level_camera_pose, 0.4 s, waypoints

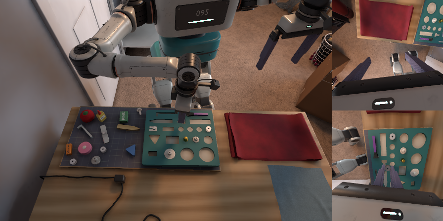R 59 616 384, -1 100 1, -19 1 -98, 19. L 393 452 510, 0 100 0, -97 0 -23, 128. Camera 702, 0 83 56, 100 0 0
R515654346499600501481501402019 L598613378500600500403500477128

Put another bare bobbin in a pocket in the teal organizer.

R533663341500600500481500402013
